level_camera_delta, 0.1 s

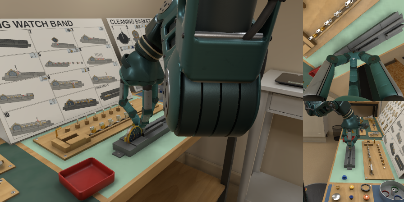R -16 239 516, 0 100 0, 98 0 -20, 0, tips 0 -8 152, 7 4 152, -8 4 152. Base. Camera 295, 1 35 94, 100 -3 0

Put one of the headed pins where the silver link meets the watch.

R500501500t500501499i499500500m501500500 B500500500
